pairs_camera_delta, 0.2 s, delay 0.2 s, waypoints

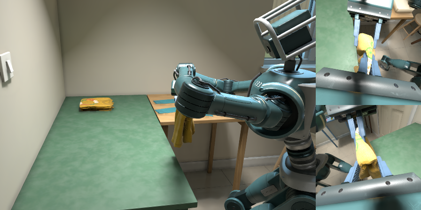R 112 -10 1203, -8 73 -68, -100 -5 7, 46. L 119 -16 1145, 8 52 85, 99 8 -15, 7. Base. Camera 616, 3 -94 -33

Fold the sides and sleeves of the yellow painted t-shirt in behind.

R: position x=-1 y=-1 z=+0 rotation rx=+0.2 ry=+0.2 rz=-0.4 grip=-12 | L: position x=+1 y=+0 z=+0 grip=-2 | base forward=+0 left=+0 turn_left=+0.0
